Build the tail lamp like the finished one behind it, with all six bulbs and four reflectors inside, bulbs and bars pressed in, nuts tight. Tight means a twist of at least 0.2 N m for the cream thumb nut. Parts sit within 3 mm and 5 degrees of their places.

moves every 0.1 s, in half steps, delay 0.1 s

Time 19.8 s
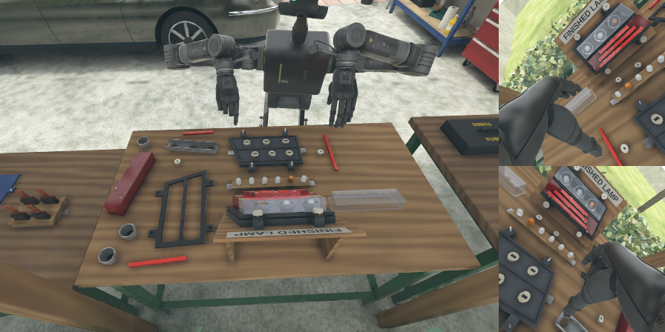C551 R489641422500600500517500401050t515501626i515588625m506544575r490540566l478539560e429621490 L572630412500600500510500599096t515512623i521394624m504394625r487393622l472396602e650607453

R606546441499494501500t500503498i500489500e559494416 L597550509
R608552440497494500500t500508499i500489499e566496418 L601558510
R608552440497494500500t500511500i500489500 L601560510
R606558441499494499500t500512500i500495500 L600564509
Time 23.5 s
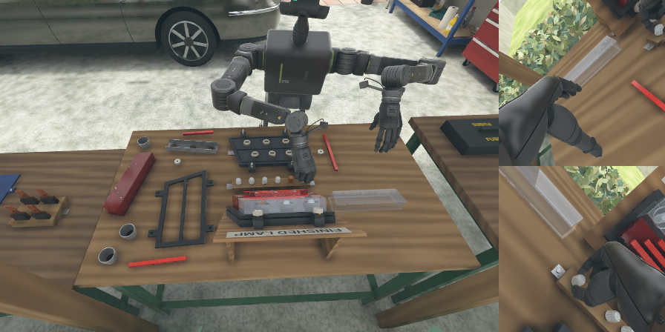C551 R551685386500600500529500404007t515531624i515563626m506544574r490541566l479539560e475636450 L618661415500600500511500599096t515512623i521394624m504394625r487393622l472396602e684632484

Rt501503499i501495499l500500499
Rt501510498i501490498m500500497r500500497l500500498
Rt501515496i502486496l501500497
Rm500500497l501501497
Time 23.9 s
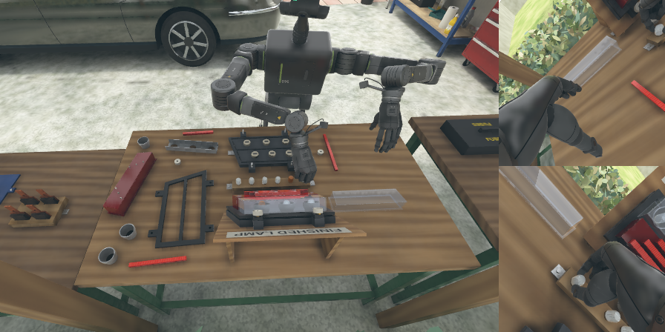C551 R551685386500600500529500404006t515531624i515561625m506544572r490541564l479539558e475636450 L618661415500600500511500599096t515512623i521394624m504394625r487393622l472396602e684632484

R499494501t501514496i502486495m500500497r500500497
R499486501m500500497l501500498
R500478508m500500497r500500497l500500498e499482501
R501470518m500500497r500500497l500500498
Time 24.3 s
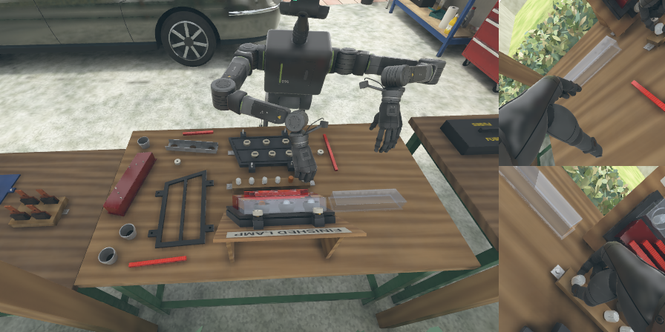C551 R551683387500600500529500404006t515531624i515561625m506544569r490540561l479540555e475635450 L618661415500600500511500599096t515512623i521394624m504394625r487393622l472396602e684632484

R501470543
R501476572t501515496m500500497r500501497l500501498
R498482599
R492486613m500500497l500501498e461482517
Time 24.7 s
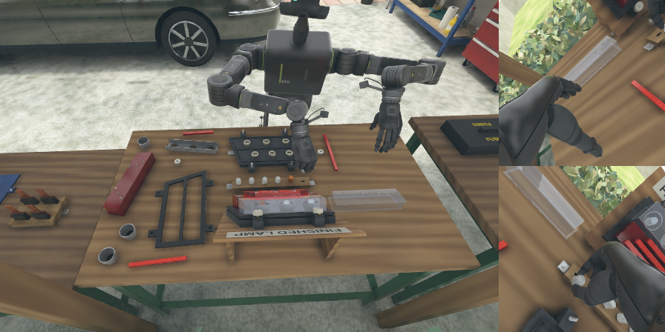C551 R552679399500600499529499404006t515531624i515561625m506544566r491541558l479541553e470631452 L618661415500600500511500599096t515512623i521394624m504394625r487393622l472396602e684632484

R481486612r499501498
R465488602
R454492577m500501498r499501499l500501499
R446496544
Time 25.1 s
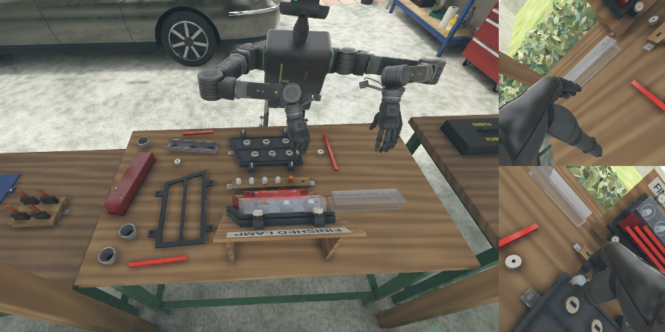C551 R547677419500600499529499404006t515531624i515561625m506544563r490542556l478541551e460629457 L618661415500600500511500599096t515512623i521394624m504394625r487393622l472396602e684632484

R455498519
R476498506
hold
hold
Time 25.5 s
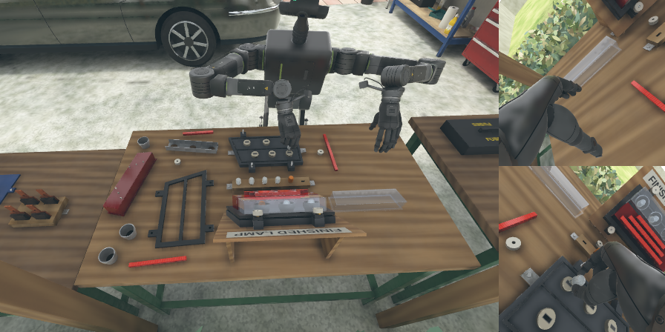C551 R541677421500600500529500404007t515531624i515561625m506545562r490542556l478542551e455629460 L618661415500600500511500599096t515512623i521394624m504394625r487393622l472396602e684632484

hold
R499504501
R499510501501500499500
R499512501
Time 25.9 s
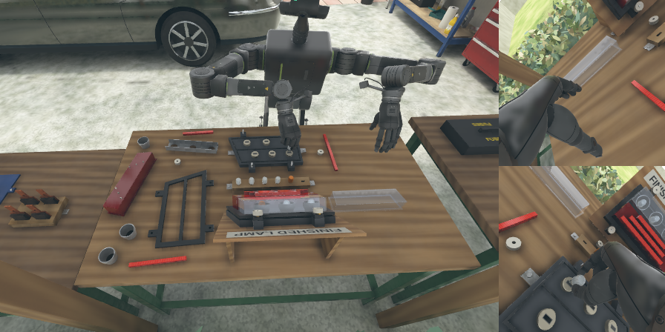C551 R541678421500600500529500404007t515531624i515561625m506545562r490542556l478542551e455630460 L618661415500600500511500599096t515512623i521394624m504394625r487393622l472396602e684632484

R499508501
R499508501
R500508503
R500510503
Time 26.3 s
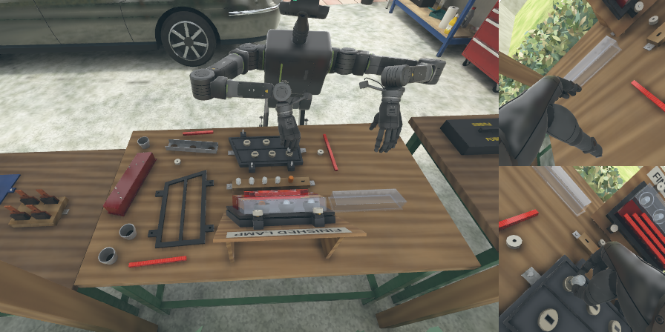C551 R541680421501600500529500404007t515531624i515561625m506545562r490542556l478542551e455631460 L618661415500600500511500599096t515512623i521394624m504394625r487393622l472396602e684632484

R499508501
hold
Re500494500
Le501496501
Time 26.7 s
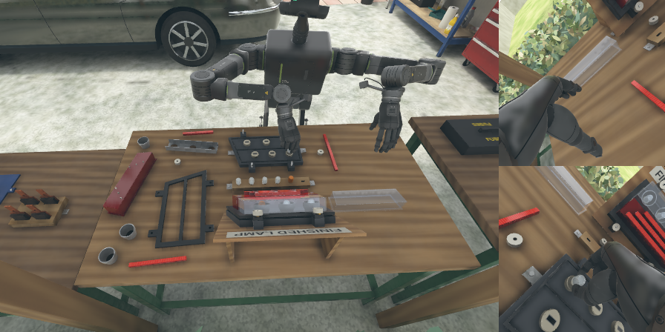C551 R541681421501600501529500404007t515531624i515561625m506545562r490542556l478542551e455632460 L618661415500600500511500599096t515512623i521394624m504394625r487393622l472396602e684632484

hold
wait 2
Rt501507498i501493498
Rt500499500i500499500
Ri500501500
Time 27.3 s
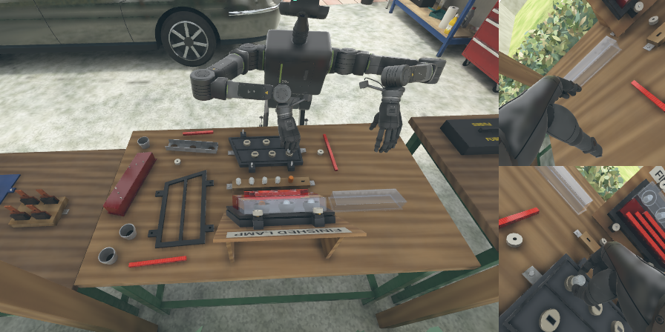C551 R541681421501600500529500404007t515531624i515561625m506545562r490542556l478542551e455631460 L618661415500600500511500599096t515512623i521394624m504394625r487393622l472396602e684632484

Rt500499500i500502500
Rt500499500i500502500
Rt500497500i500503500
Rt500495500i499504500m500499504r500500503l500499503
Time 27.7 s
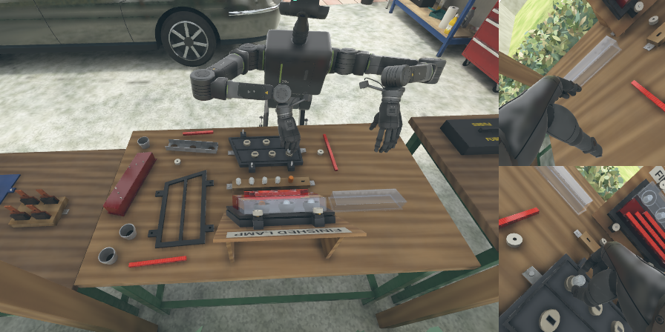C551 R541681421501600500529500404010t515529625i515564626m506545562r490542556l478542551e455631460 L618661415500600500511500599096t515512623i521394624m504394625r487393622l472396602e684632484

Rt501496500i500504500r500499504
Rm500499508r500497504l501498506
Ri500501500m500500504r500499505l500499503
Rl500500503
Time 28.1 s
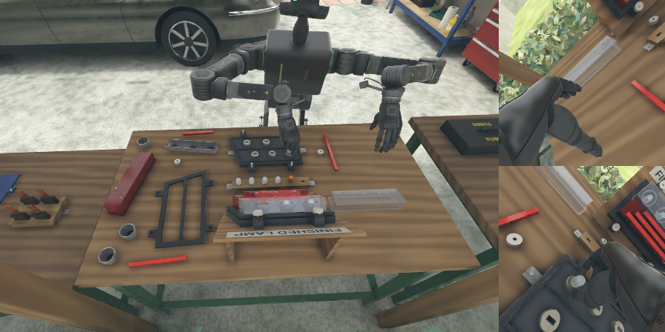C551 R541681421501600500529500404016t515525625i515568626m506544568r490540560l478540555e455631460 L618661415500600500511500599096t515512623i521394624m504394625r487393622l472396602e684632484

Rm500500502r500500504l500500502
Rt500501500r500500502
Rm500500502r500500502
Rm500500502r500500502l501500501
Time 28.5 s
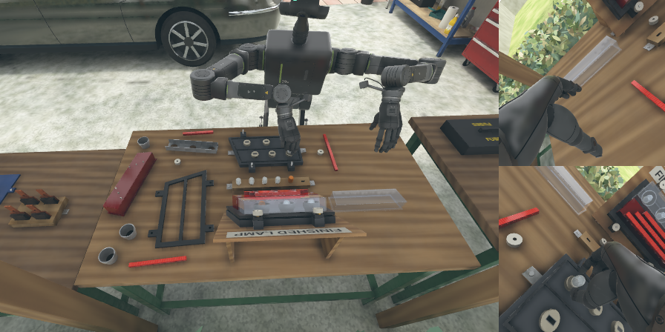C551 R541681421501600500529500404015t515525624i515568626m506544571r490540565l478540558e455631460 L618661415500600500511500599096t515512623i521394624m504394625r487393622l472396602e684632484

R497496503m500500502
R497480503m500500502
R499462499m500500502l500499501
R497454473
R496462442
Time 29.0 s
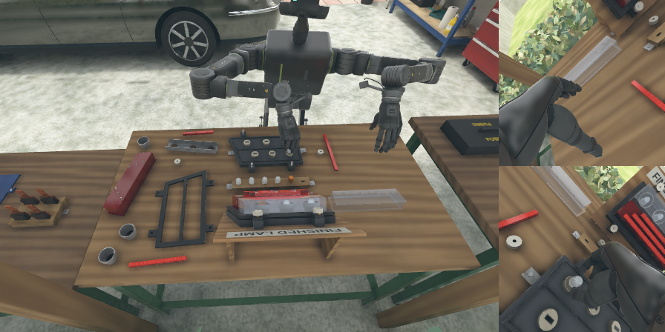C551 R541677420501600500529500404015t515526624i515568626m507543573r490540566l479540559e455629460 L618661415500600500511500599096t515512623i521394624m504394625r487393622l472396602e684632484

R493480409
R491498392e526506484
R491512389e532510482
R492516399e536512480
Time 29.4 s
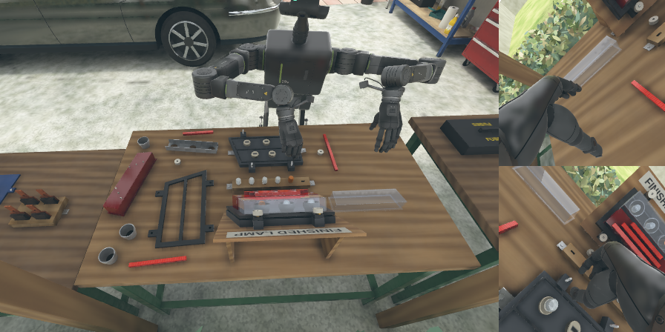C551 R540674402500600501529501404015t515526624i515568626m507543574r490540566l478539560e460629457 L618661415500600500511500599096t515512623i521394624m504394625r487393622l472396602e684632484

R492518420
R494520443
R496512469497500500500
R498504489
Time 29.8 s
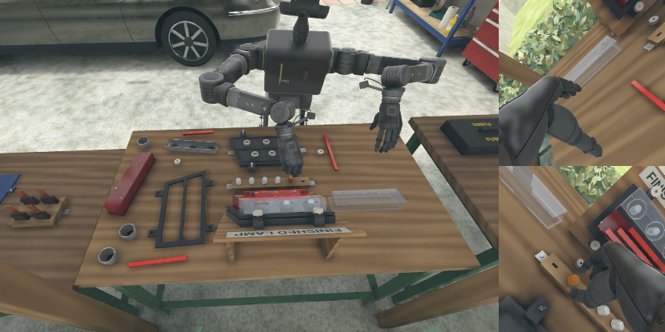C551 R539678387500600501529501404015t515526624i515568626m507543574r490540566l478539560e465632454 L618661415500600500511500599096t515512623i521394624m504394625r487393622l472396602e684631484

hold
hold
hold
hold
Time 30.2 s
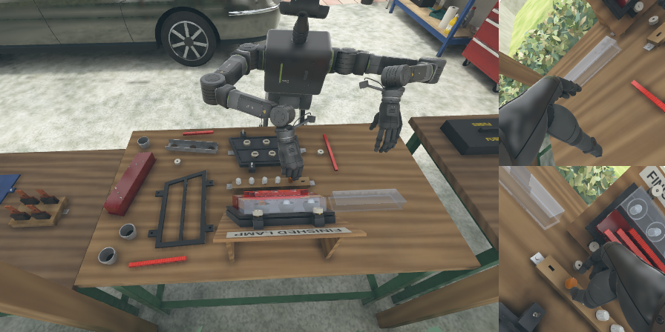C551 R539678386500600500529500404015t515526624i515568626m507543574r490540566l478539560e465632454 L618661415500600500511500599096t515512623i521394624m504394625r487393622l472396602e684631484

R499514501
R498528504
R498536504
R497528503499500501500
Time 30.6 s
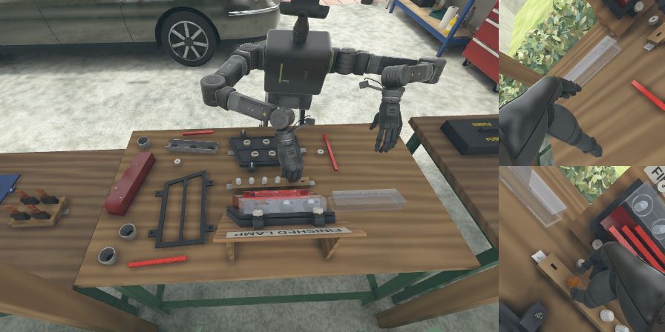C551 R539683386500600500529500404015t515526624i515568626m507543574r490540566l478539560e465635454 L618661415500600500511500599096t515512623i521394624m504394625r487393622l472396602e684631484

R499518501
hold
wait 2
Rt499505500i500494500
hold
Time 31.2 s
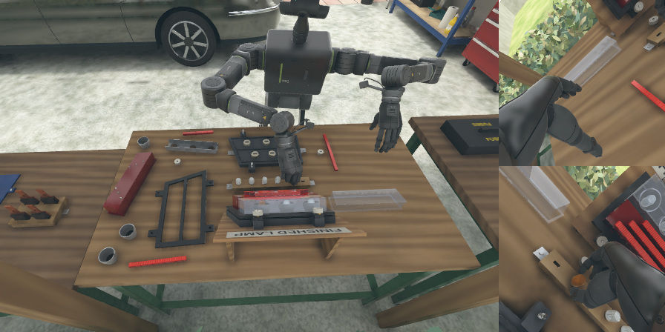C551 R539685386500600500529500404015t515526624i515568626m507543574r490540566l478539560e465636454 L618661415500600500511500599096t515512623i521394624m504394625r487393622l472396602e684631484

Rt500505500i501494500
Rt500505500i500494500
Rt500501500i500498500
Rt501506498i501493498r500500499l501500499
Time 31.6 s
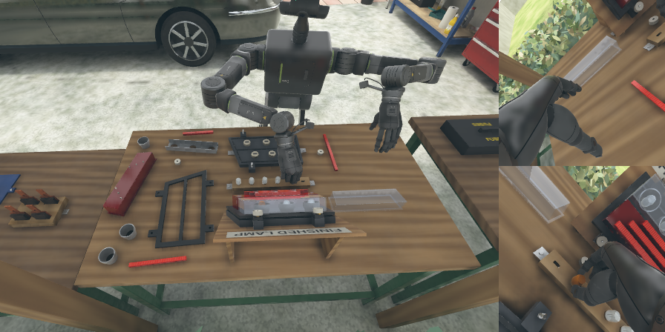C551 R539685386500600500529500404008t515530625i515562626m507543574r490540566l478539560e465636454 L618661415500600500511500599096t515512623i521394624m504394625r487393622l472396602e684631484

Rt501511496i502488495m500500497r500500497l501500497
Rt501515495i502486495
R497494503m500500497r500500497
R497488503i502487496m500500497r500500497l501501498
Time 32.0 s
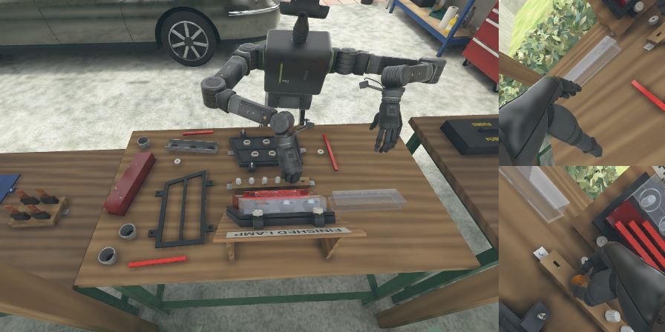C551 R539685386500600500529500404006t515531624i515561625m507543571r490540564l479539557e465636454 L618661415500600500511500599096t515512623i521394624m504394625r487393622l472396602e684631484

R493474507m500500497l501501498
R487462515i502486495m500500497r500500497l501501498
R464460535m500500497r500500497l500500498e459476521
R439470561e432480538
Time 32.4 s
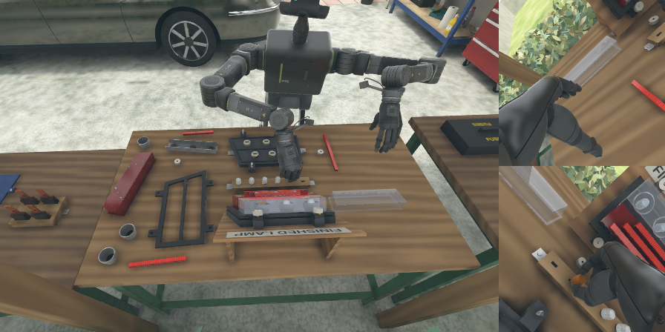C551 R537680388500600500530500404006t515532624i515561625m507544568r490540561l479540555e462633456 L618661415500600500511500599096t515512623i521394624m504394625r487393622l472396602e684631484

R417482581t502514496m500500497r500501497l500500498e408488557
R405490592e403496569
R404494593m500500497l500501498
R408496592
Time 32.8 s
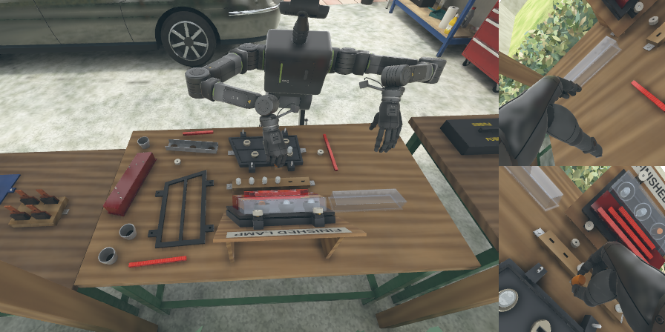C551 R521677403500600499529499404006t515531624i515561625m507544565r490541558l479540552e443632469 L618661415500600500511500599096t515512623i521394624m504394625r487393622l472396602e684631484

R420498581m500501498r500501499
R433500566
R455500543
R479500522r499501499l500501500
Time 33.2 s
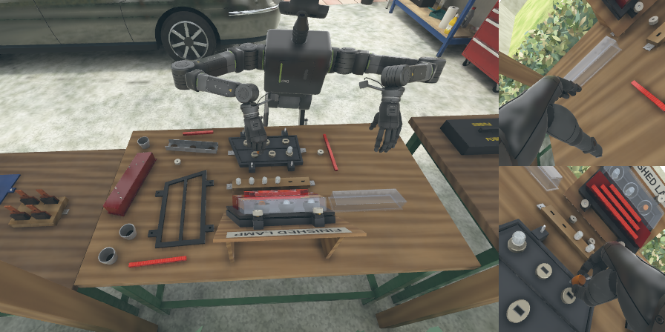C551 R506677418500600499529499404006t515531624i515561625m507545563r490541557l478541551e430633484 L618661415500600500511500599096t515512623i521394624m504394625r487393622l472396602e684631484

hold
hold
hold
R499502501501500499500
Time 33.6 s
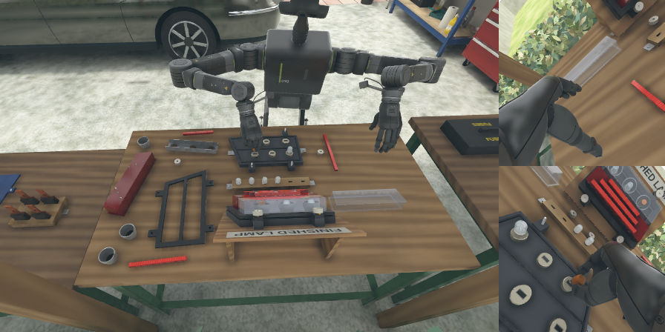C551 R505677419500600500529500404006t515531624i515561625m507545563r490542556l478542551e430633484 L618661415500600500511500599096t515512623i521394624m504394625r487393622l472396602e684631484

R499508501503500497500
R497510500
R499510501
R499508501
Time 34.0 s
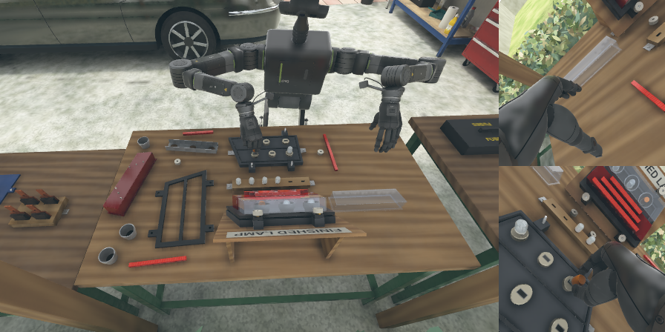C551 R505679419501600501529501404006t515531624i515561625m507545563r490542556l478542551e430634484 L618661415500600500511500599096t515512623i521394624m504394625r487393622l472396602e684631484

R500508503
R500508503
R500508503
R499506501
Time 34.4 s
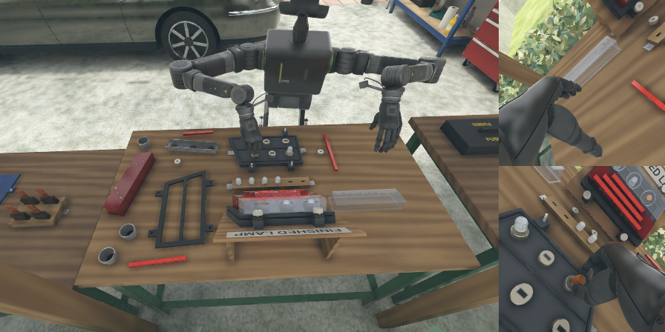C551 R505681419501600501529501404006t515531624i515561625m507545563r490542556l478542551e430635484 L618661415500600500511500599096t515512623i521394624m504394625r487393622l472396602e684631484

hold
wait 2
Rt501507498i501493498
Rt500499500i500499500
Ri500501500
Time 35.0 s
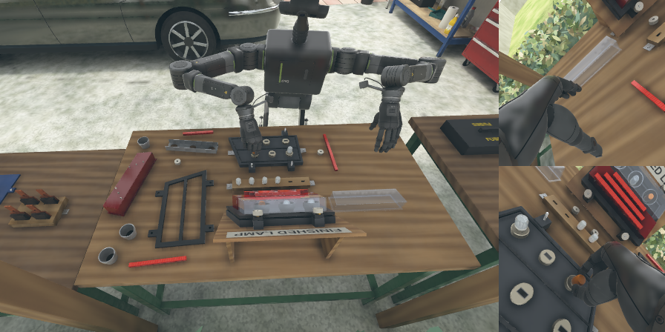C551 R505681419501600501529501404007t515531624i515561625m507545563r490542556l478542551e430635484 L618661415500600500511500599096t515512623i521394624m504394625r487393622l472396602e684631484

Rt500499500i500502500
Rt500498500i500502500
Rt500497500i500502500
Rt500496500i500503500
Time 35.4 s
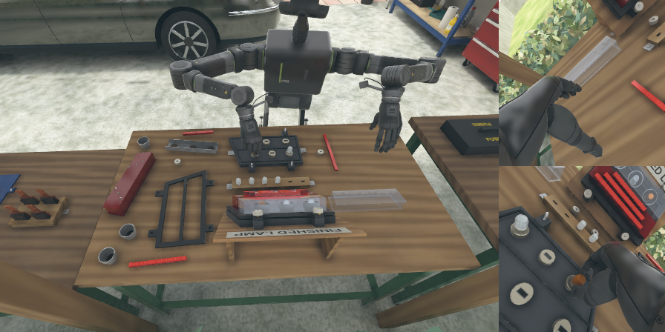C551 R505681419501600501529501404011t515529624i515564625m507545563r490542556l478542551e430635484 L618661415500600500511500599096t515512623i521394624m504394625r487393622l472396602e684631484

R500496503499500499500i500504500m500500502r500499502l500499501
Rm500499506r500498506l501498505
Rm499500507l500499503
Rm499500506l501498505
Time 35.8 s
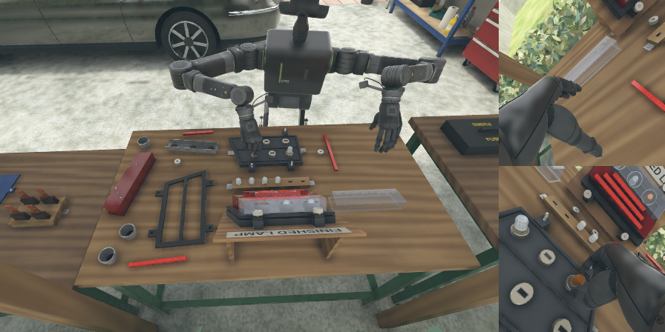C551 R505681419502600501529500404015t515526624i515568625m507544566r490540560l478540554e429635485 L618661415500600500511500599096t515512623i521394624m504394625r487393622l472396602e684631484

Rm500501504r500500502l501499504
Rm500500502r500500502
Rm500500502r500500502
Rm500500502r500500502l500500501
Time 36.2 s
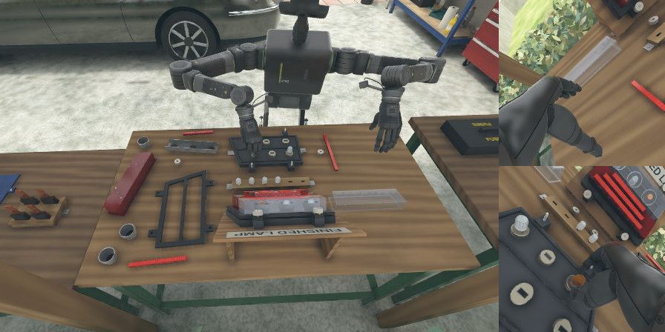C551 R505681419502600501529500404016t515525624i515568626m506544572r490540564l479539559e429635485 L618661415500600500511500599096t515512623i521394624m504394625r487393622l472396602e684631484

Rr500500502l500500501
Rm500500502
hold
R501500501m500499501
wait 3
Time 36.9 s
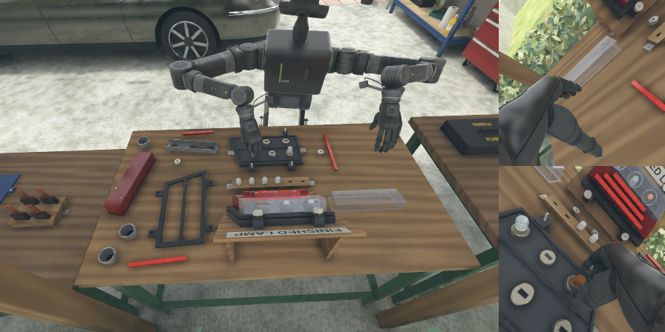C551 R505682419502600501529500404015t515525624i515568626m506543574r490540566l479539559e430636485 L618661415500600500511500599096t515512623i521394624m504394625r487393622l472396602e684631484

R500478503e501484499
R499460499500496500500
R496452471500476500500
R493462442499454501500
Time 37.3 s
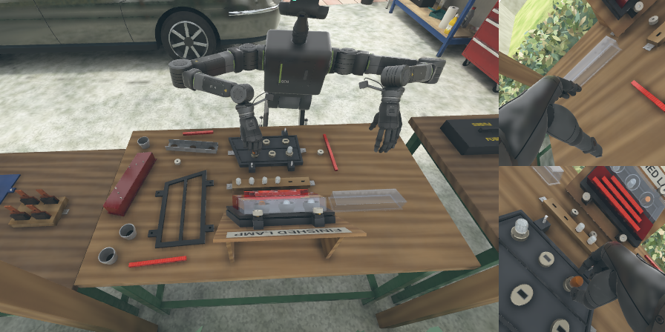C551 R505677419501600501532500405015t515525624i515568626m506543574r490540566l479539559e430633484 L618661415500600500511500599096t515512623i521394624m504394625r487393622l472396602e684632484

R490480409499438501500
R488496392499432501500
R487508388499432501500
R488514397497440500500
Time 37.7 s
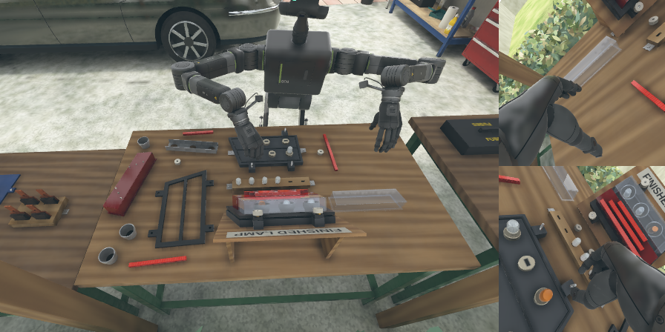C551 R503674400500600502567501426015t515525624i515568626m506543574r490540566l479539559e438635474 L618661415500600500511500599096t515512623i521394624m504394625r487393622l472396602e684632484

R488516419497450500500
R491518440497460500500
R494512470496476501500
R496504490
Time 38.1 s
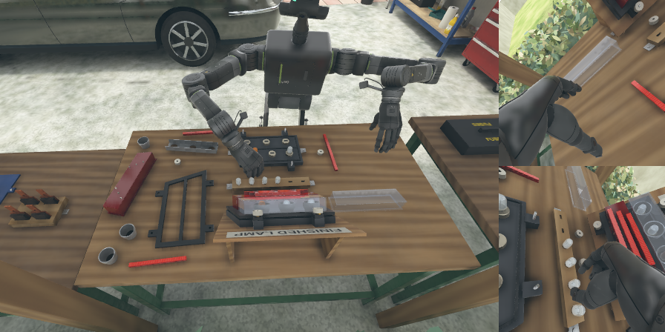C551 R502678385500600501588500452015t515525624i515568626m506543574r490540566l479539559e449640464 L618661415500600500511500599096t515512623i521394624m504394625r487393622l472396602e684632484

hold
hold
hold
R500514503e500500500
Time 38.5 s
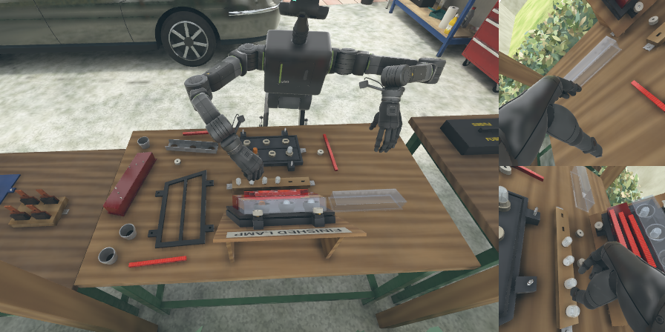C551 R501678384500600500588500453015t515525624i515568626m506543574r490540566l479539559e449640464 L618661415500600500511500599096t515512623i521394624m504394625r487393622l472396602e684632484

R498530504
R498536504
R497530503
R499518501
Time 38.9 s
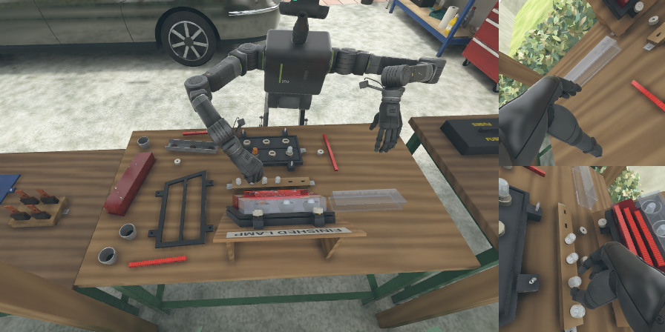C551 R501683385500600500588500453015t515525624i515568626m506543574r490540566l479539559e448642464 L618661415500600500511500599096t515512623i521394624m504394625r487393622l472396602e684632484

hold
R500498503
hold
hold
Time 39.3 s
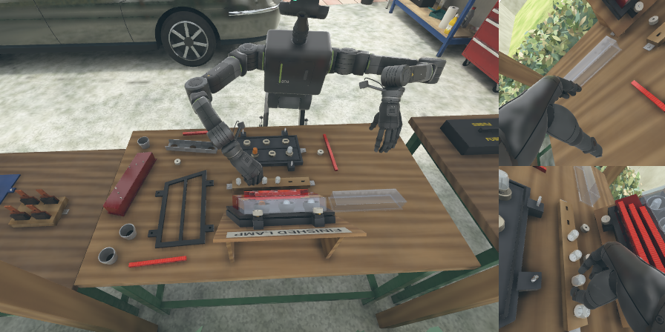C551 R501685385500600500588500453015t515525624i515568626m506543574r490540566l479539559e448642464 L618661415500600500511500599096t515512623i521394624m504394625r487393622l472396602e684632484

Rt500505500i500494500
Rt500510500i500490500
Rt500504499i500496499
Rt500500501i500498500
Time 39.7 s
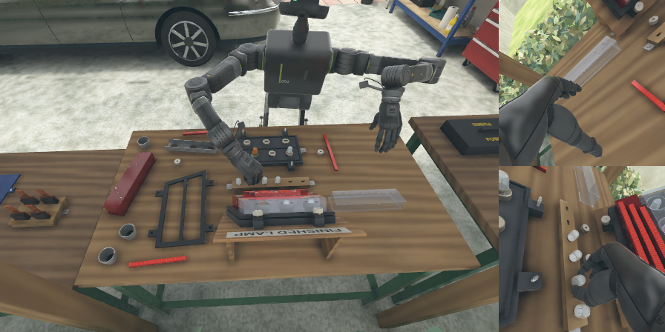C551 R501685385500600500588500453007t515531624i515563626m506543574r490540566l479539559e448642464 L618661415500600500511500599096t515512623i521394624m504394625r487393622l472396602e684632484

Rt500503499i501494498
Rt501509497i502489497m500500497r500501498l500500498
Rt501515495i502485495r500500497l501500497
Rm500500497
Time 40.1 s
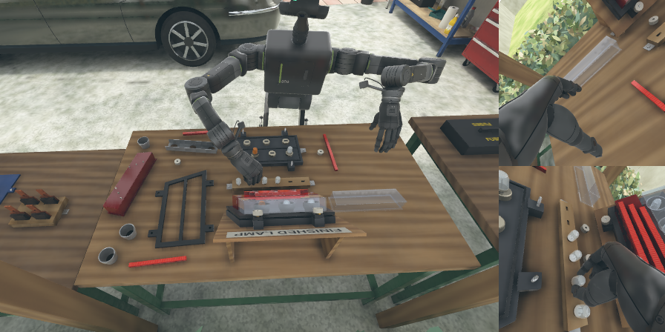C551 R501685385500600500588500453006t515531624i516561625m507543572r490541564l478539558e448642464 L618661415500600500511500599096t515512623i521394624m504394625r487393622l472396602e684632484

R499494501m500500497r500500497l501501497
R499488501t501513497m500500497r500500497
R498472504m500500497l500500498
R501452510m500500497r500501497l500500498
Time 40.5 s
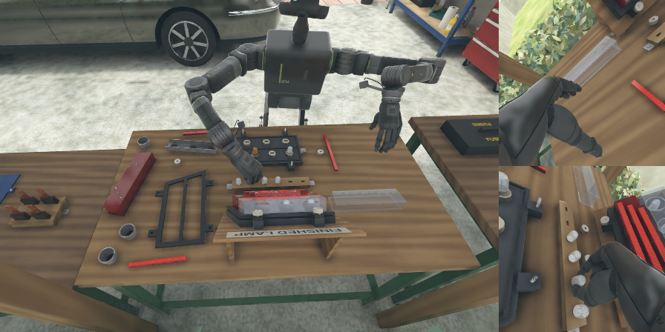C551 R501683385500600500588500453006t515531624i516560625m507544569r490540561l479540555e448641464 L618661415500600500511500599096t515512623i521394624m504394625r487393622l472396602e684632484

R508438533
R520438566m500500497r500501497l500501498e466468528
R528448599e450472546
R535464619m500500497r500501498l500501498e447480551
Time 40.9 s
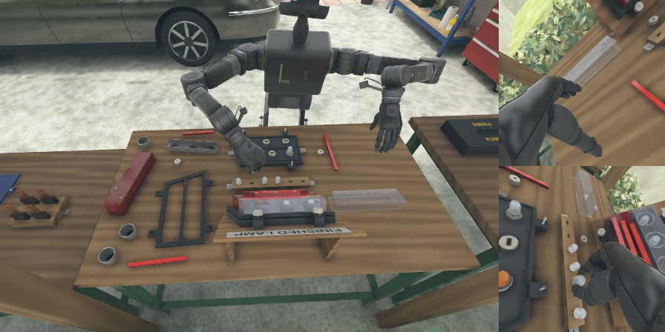C551 R505672396500600499588500453006t515531624i516560625m507544565r490541558l478541553e442636470 L618661415500600500511500599096t515512623i521394624m504394625r487393622l472396602e684631484

R538482628e449490554
R538494631e455494552
R538504628m500501499r500501499l500501499e462496548
R537518623503500500500e470500541
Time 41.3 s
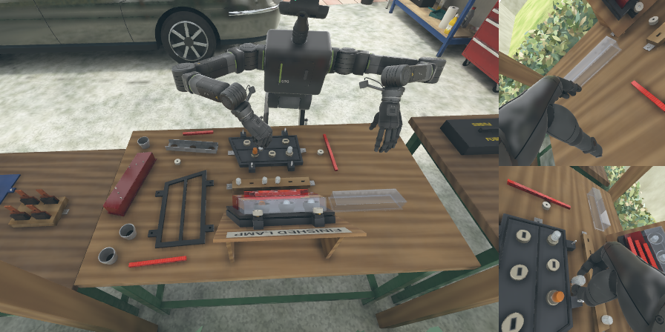C551 R513670421499600499588500453006t515531624i516560625m507544563r490542556l478541551e432634481 L618662415500600500511500599096t515512623i521394624m504394625r487393622l472396602e684632484

R532526603
R522536575
R513532545
R505516520
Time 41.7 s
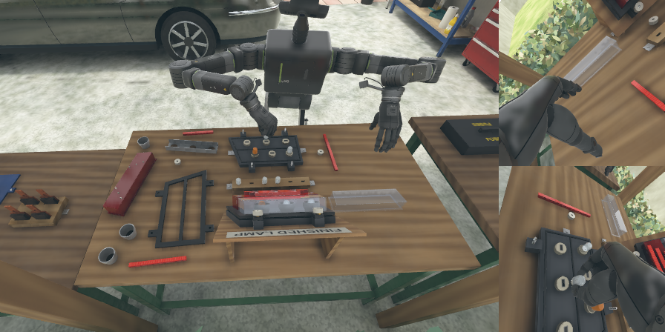C551 R518676437499600500588501453007t515531624i516561625m507545563r490543556l478542551e429636486 L618661415500600500511500599096t515512623i521394624m504394625r487393622l472396602e684631484

hold
hold
hold
R500504503
R501508504499498501500
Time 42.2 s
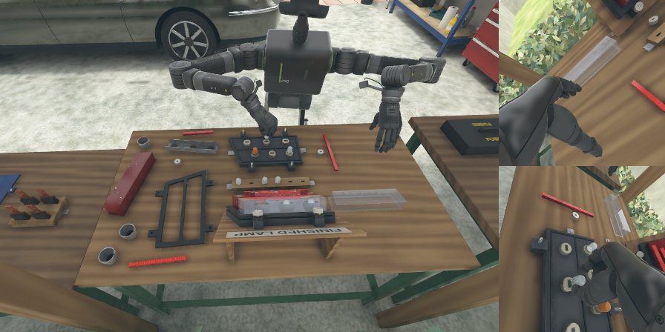C551 R518677437499600500588501453007t515531624i516561625m507545563r490543556l478542551e429636486 L618661415500600500511500599096t515512623i521394624m504394625r487393622l472396602e684631484

R501512504
R501508501
R499508501
R499508501
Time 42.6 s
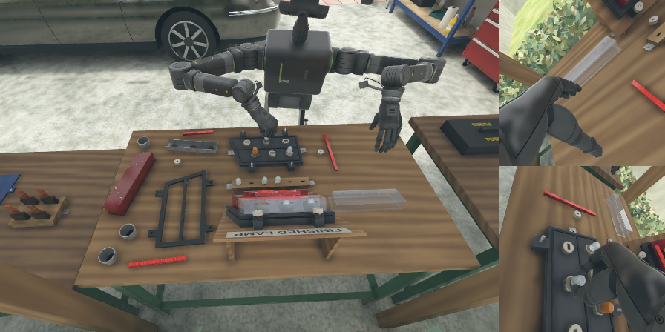C551 R518679438499600500589501454007t515531624i516561625m507545563r490543556l478542551e429637486 L618661415500600500511500599096t515512623i521394624m504394625r487393622l472396602e684631484

R499510501
R500508503
R500504503
hold
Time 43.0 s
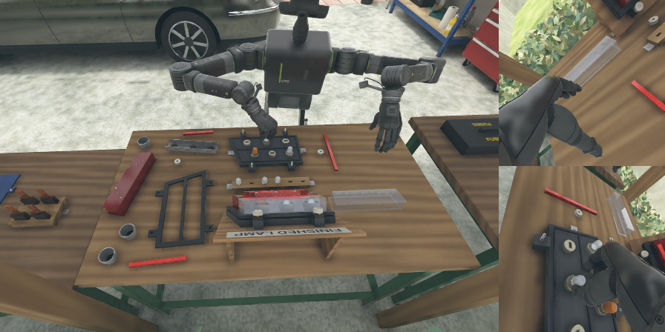C551 R518681438499600500589501454007t515531624i516560625m507545563r490543556l478542551e429638486 L618661415500600500511500599096t515512623i521394624m504394625r487393622l472396602e684631484

hold
Rt501510497i501490497
Rt500503499i500497499
Rt500499500i500501500
Rt500499500i500501500
Rt500498500i500502500
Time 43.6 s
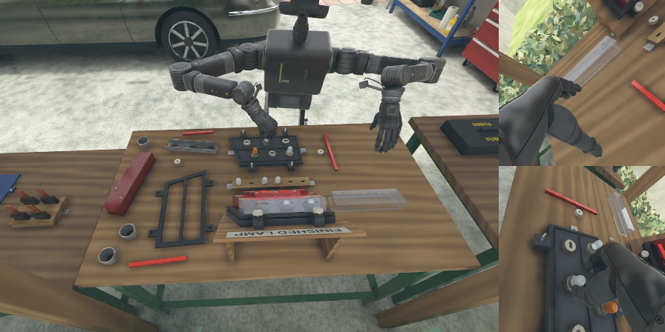C551 R518681438499600500589501454009t515529624i515562625m507545563r490543556l478542551e429638486 L618661415500600500511500599096t515512623i521394624m504394625r487393622l472396602e684631484

Rt500498500i500502500
Rt500496500i500505500m500500502r500499502l500499501
Rr500497503
Rm500499507r500498506l501498505
